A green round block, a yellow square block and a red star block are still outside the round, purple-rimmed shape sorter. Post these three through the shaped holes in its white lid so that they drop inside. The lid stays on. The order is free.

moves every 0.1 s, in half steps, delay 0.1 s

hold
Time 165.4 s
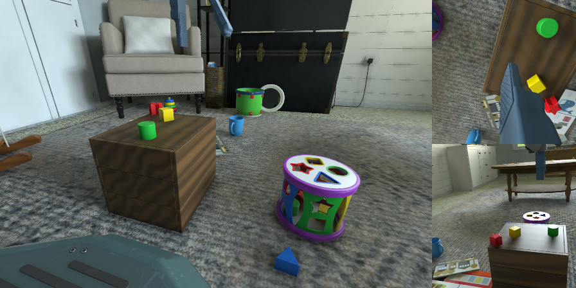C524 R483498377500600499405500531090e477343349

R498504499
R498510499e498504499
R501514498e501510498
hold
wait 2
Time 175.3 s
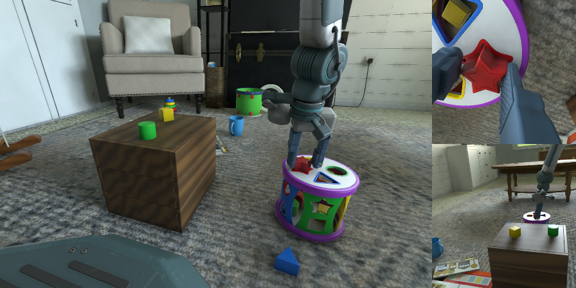C524 R553569366504598517401501517045e518423321

R491500492
R491502492
R489502491
R489502488
R492500491
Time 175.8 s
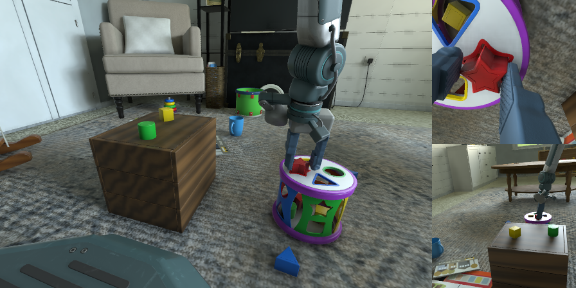C524 R550569364503598517401501517045e519421322

R491500492
R491500492
R489500491
R492500491
R490500490
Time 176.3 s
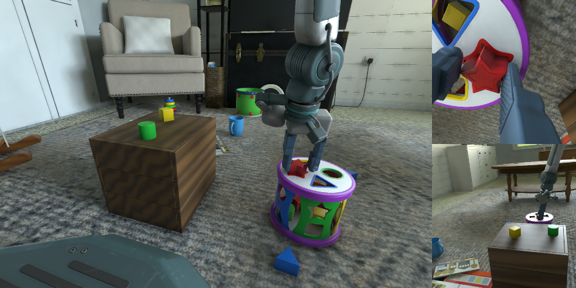C524 R548569362504598517401501517045e519419322

R489502491
R491502492
R491500492
R494500495
hold
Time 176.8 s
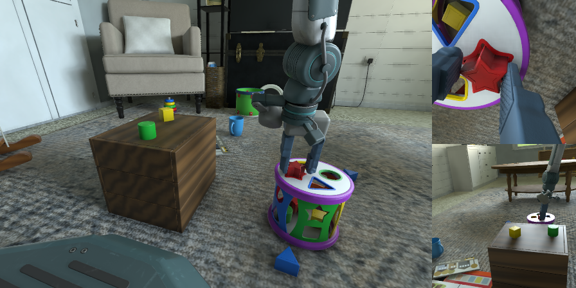C524 R546569360504598517401501517045e520418323

hold
hold
R498500499500500500521
hold
hold
hold
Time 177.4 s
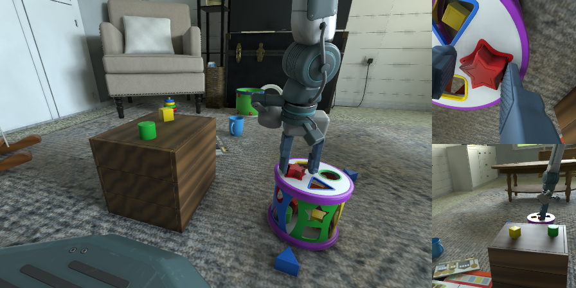C524 R546569360503598517401501517066e520418323

hold
hold
hold
hold
R496476499500502500500
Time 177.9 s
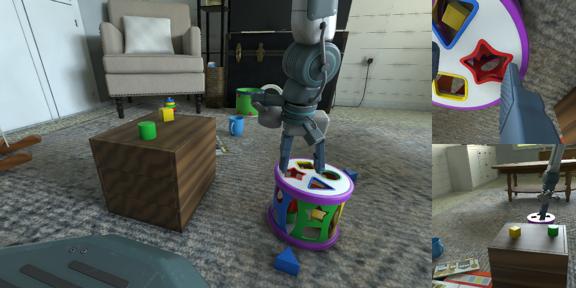C524 R546569360503598517401501517066e520418323

R492450501498504499500
R489434501495506496500
R484432497492510494500
R484442497494510495500
R484456497495510496500
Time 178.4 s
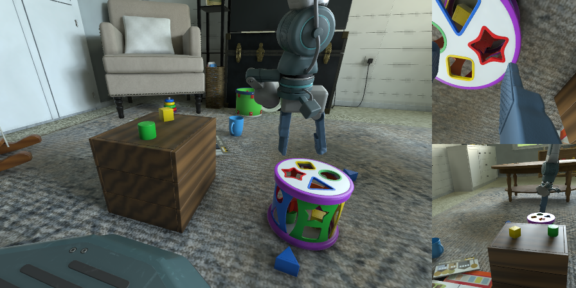C524 R543553361508599514403505523066e520400331

R484464495496508499500
R481462498497508500500
R469450500499512502500
R458440502499516504500
R455448502500514503500
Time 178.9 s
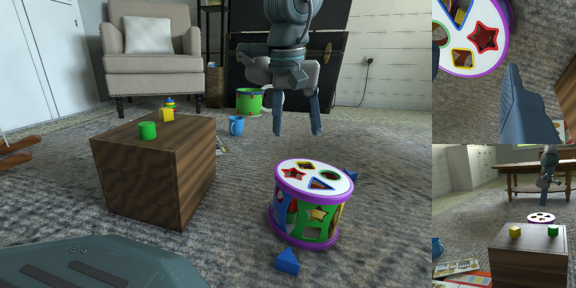C524 R537541362509599511406505533066e517386336

R457464499500512503500
R459474500502510504500
R458476502503512503500
R435476504503516503500
R411476508505522504500
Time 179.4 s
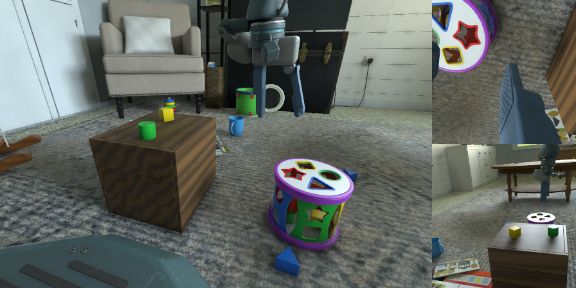C524 R525533363508599509411503545066e510376341

R395484512503526505500
R389494516502528504500
R388502517500528503500
R388506517500528500500
R388506517501528498500
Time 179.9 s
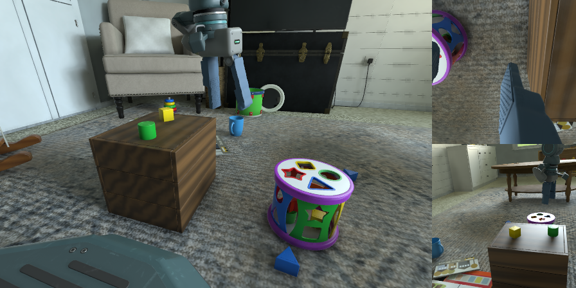C524 R499530367509599509423501564066e492373350

R388506517503528500500
R388506517503526500500
R391506517503524500500
R392504518504522498500
R398504518504518498500
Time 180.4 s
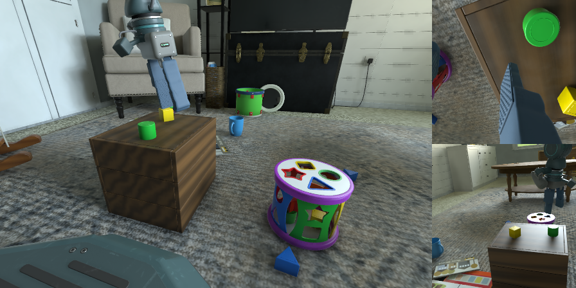C524 R469532371513599508441501581066e463374357

R417504513503514500500
R444502509503510500500
R472502506
hold
hold
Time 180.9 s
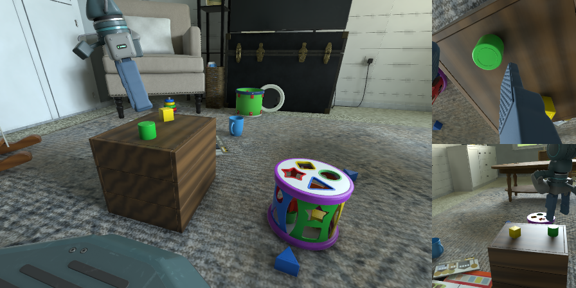C524 R453532374516598509450501586066e444375356

R501500498
R501502498
R501516498
R501532498
R503546500
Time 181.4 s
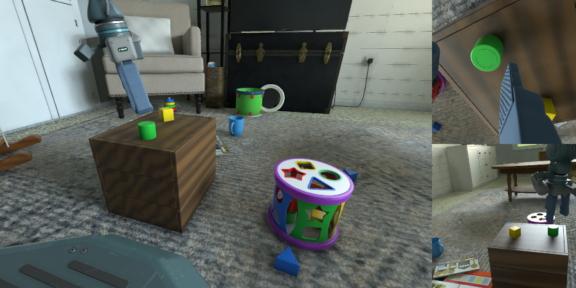C524 R453535374515598508449501586066e445379356

R506550502
R506544502
R506532502502498501460
R506518499502498501460
R504506495502500501460
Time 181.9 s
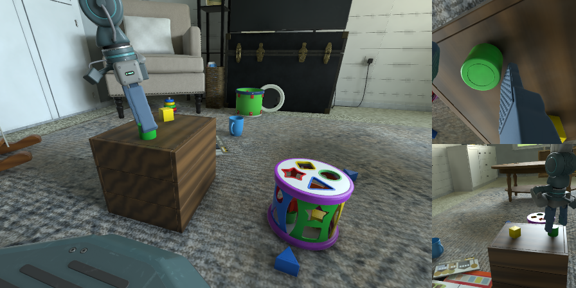C524 R455545374515598509449500586064e446388356

R500500497500500500460
R500500497500500500460
R501502498500500500490
R501500498500500500490
R500500497500500500490
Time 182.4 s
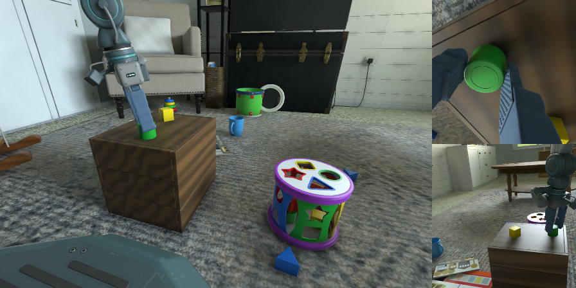C524 R455545374515599509449500586040e446388356

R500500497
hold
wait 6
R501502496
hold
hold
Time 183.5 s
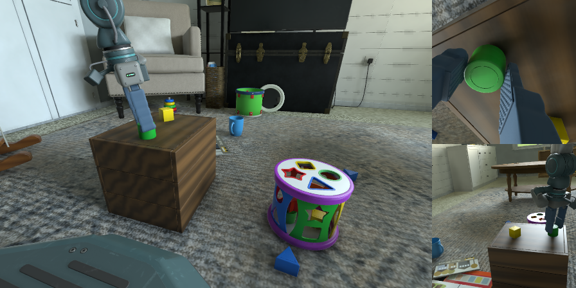C524 R455545374515599508449500586040e446388356

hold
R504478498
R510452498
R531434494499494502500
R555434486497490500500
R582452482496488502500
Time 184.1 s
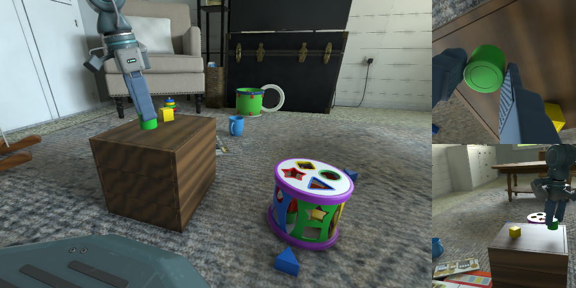C524 R459535373514599509446500584041e452376357

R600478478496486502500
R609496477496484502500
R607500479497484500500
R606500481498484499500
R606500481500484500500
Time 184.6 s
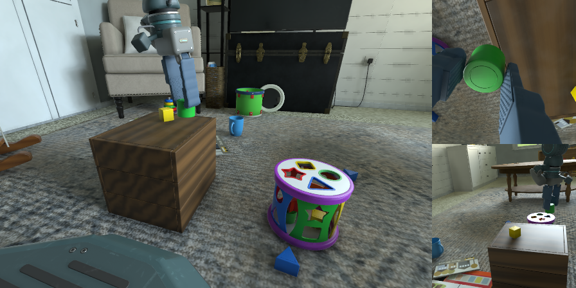C524 R486530369511599507435502576042e479372354

R607502479500482500500
R607502479500482500500
R607502479500482500500
R606500481500482500500
R602500480500480500500
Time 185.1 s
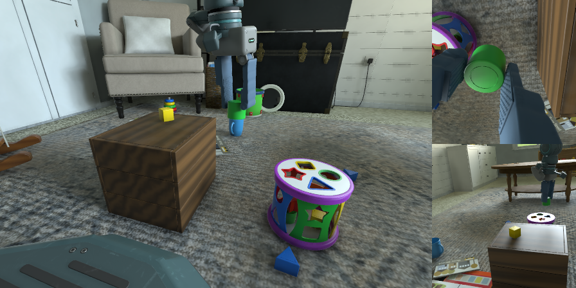C524 R515530365508599509423501564040e505373344

R596500480501482498500
R578502483501486498500
R557502487501490498500
R540500489501492498500
R536502491501494498500
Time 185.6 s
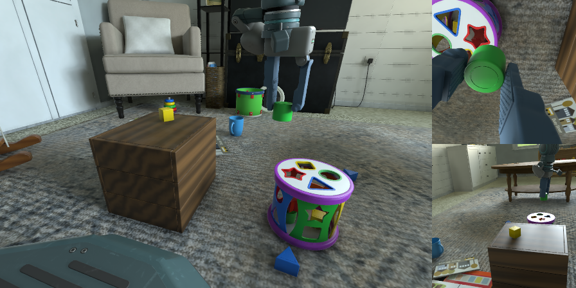C524 R537530362507599510415500553040e518375335

R550508486501492498500
R571516486503488500500
R585532484503486500500
R587550485504484498500
R575570487503484497500
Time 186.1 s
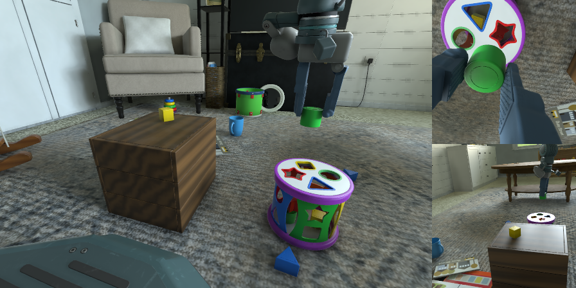C524 R554535359506599513410500543040e528385326

R562584491504484495500
R543592494505486497500
R528592497505488497500
R517576498503492497500
R510556500503496497500
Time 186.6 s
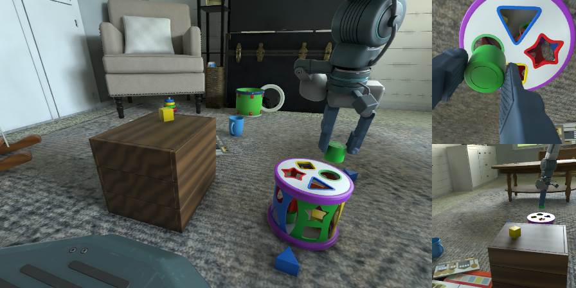C524 R567557357504599516405499531040e529414316

R504528501
R500510500
hold
hold
hold
hold
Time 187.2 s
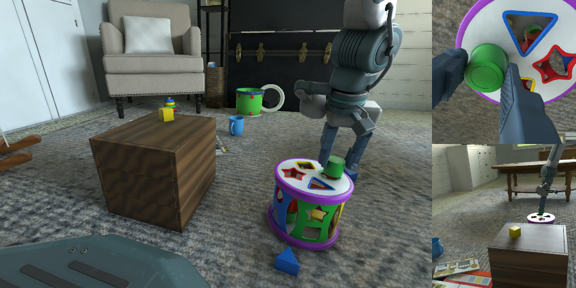C524 R568563357505598517405500530040e527418315

R499502502
R499502504
hold
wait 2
R500504503
R502508504
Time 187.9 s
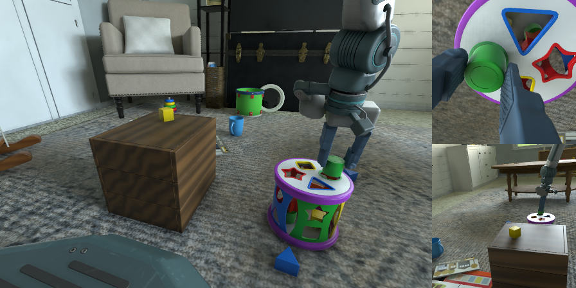C524 R568563357505598517405500530040e527419315

R502510504
R501510506
R502510507
R502514507
R502512504
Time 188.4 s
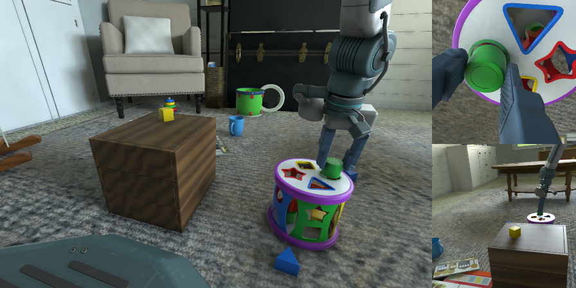C524 R569565359505598517405500530040e524425313

R502508501
hold
hold
hold
R500506500
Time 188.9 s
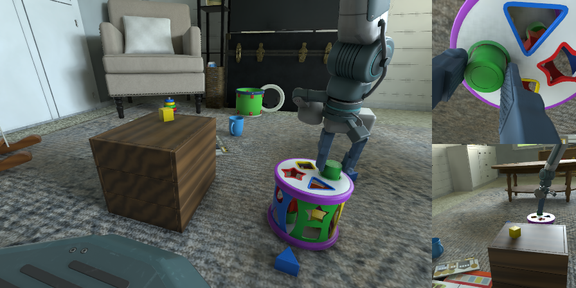C524 R569567359505598517405500530040e523427313

R500512500500500500520
hold
hold
hold
hold
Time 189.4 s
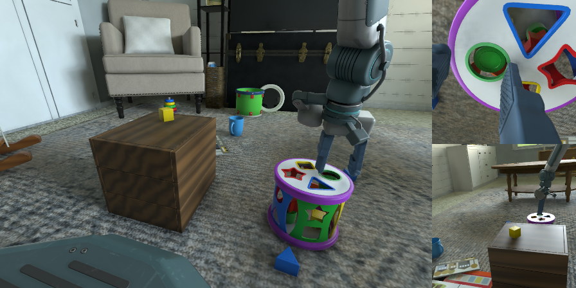C524 R569568359505598517405500530060e522429312

hold
hold
hold
hold
R499498502
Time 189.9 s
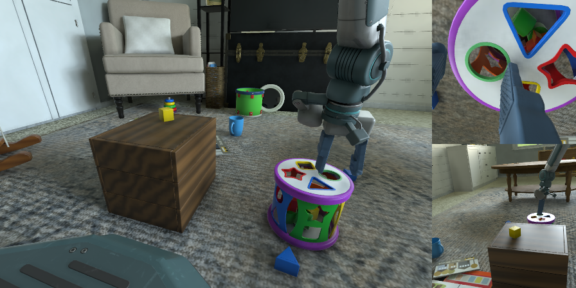C524 R569568359505598517405500530060e522429312

R496480502
R492456504500502500500
R487426507499506502500
R478408508499508502500
R467402515497510500500
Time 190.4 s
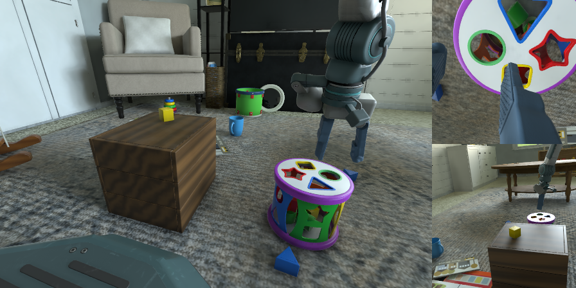C524 R566554361506598517406500534060e528408320

R455406517496512502500
R441416525495514503500
R429428533497514503500
R417446538497514503500
R409462542497514503500
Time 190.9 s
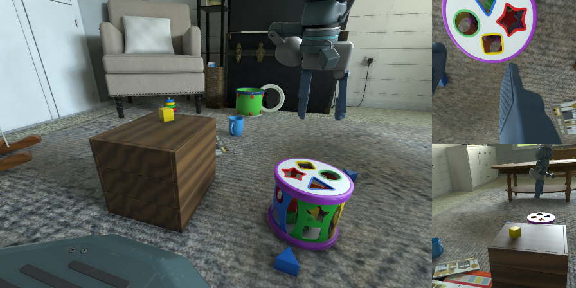C524 R550533368507599514411500545060e522382332

R403480543497514503500
R402492544499516502500
R405500544497516500500
R407502545497516500500
R404504545500516500500
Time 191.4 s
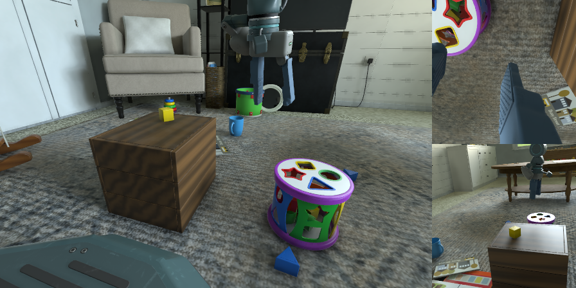C524 R525530380508599510418501557060e504378345

R402504544500518500500
R402504544500518500500
R402502544501516498500
R401504543503516500500
R401504543503516500500
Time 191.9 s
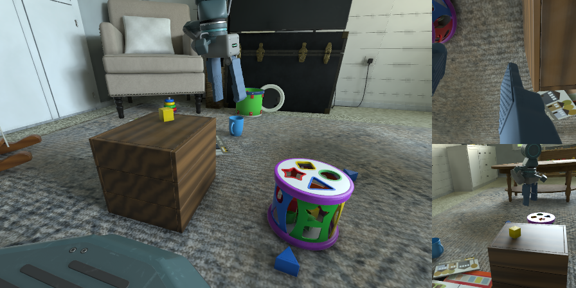C524 R499531392511599509428502569060e483379353

R402504544503516500500
R402504544503514500500
R402504544503514500500
R404502545503512500500
R406502542503512500500
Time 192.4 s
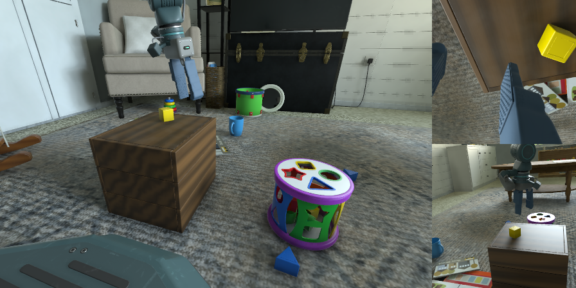C524 R473532404513599509438501578060e461383357

R412504539503510500500
R431502531503508500500
R453502523
R476500511503502503500
R493500502
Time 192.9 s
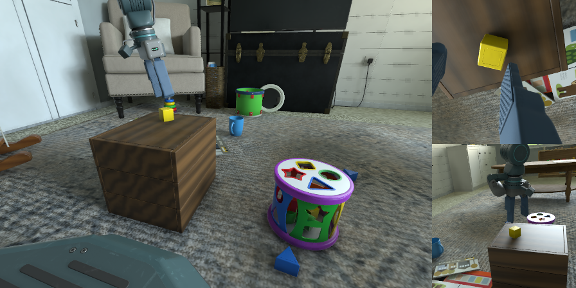C524 R456532412515598509443501582060e450388356

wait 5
R501500498
hold
hold
hold
R501516498500496500500
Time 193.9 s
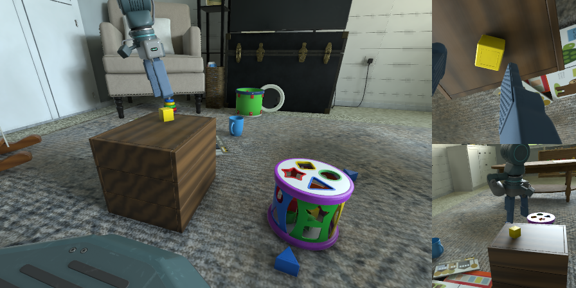C524 R457532412514599510443500582060e450388356

R501534498500494500500
R503550500500492500500
R505552504501494498500
R506546502501496498500
R505534504502498501460
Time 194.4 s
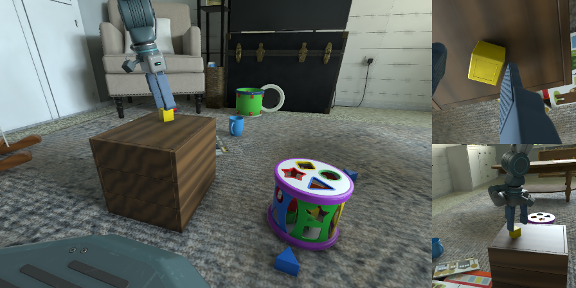C524 R457543412514598510439501579060e451400354

R504520501502500501460
R505508497500500500460
R503500497500500500460
R501498498500500500464
hold
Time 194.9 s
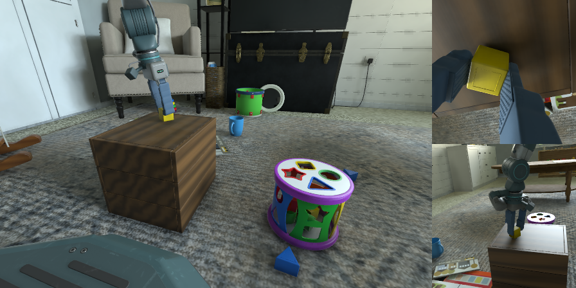C524 R458546412514599510439500579035e451403354

hold
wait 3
R503478497
R509452495
R529432487499494502500
R553434473496488502500
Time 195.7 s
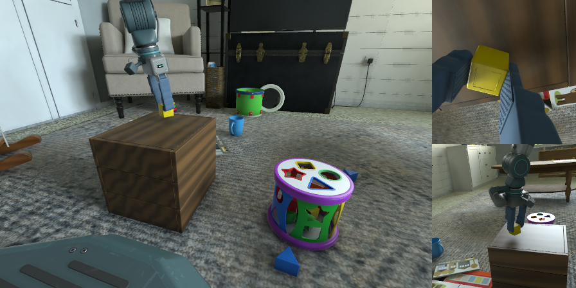C524 R460539411514598511438500579034e453392356

R576452464496484502500
R592478456494482501500
R600494453496482502500
R600500453497482500500
R601500455497480500500
